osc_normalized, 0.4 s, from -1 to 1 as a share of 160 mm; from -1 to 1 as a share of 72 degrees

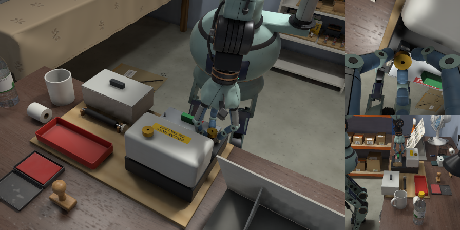R 424 24 118, 9 -1 -100, -31 -95 -1, 30, tips 0 -23 146, 20 12 146, -20 12 146. Base. Camera 997 74 648, -73 -20 -65, -30 95 5

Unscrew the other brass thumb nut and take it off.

[0.000, 0.001, 0.004, -0.001, 0.002, -0.004, 0.67, 0.000, 0.032, 0.000, -0.027, -0.020, -0.001, 0.026, -0.013, -0.002, 0.000, 0.000, 0.000]
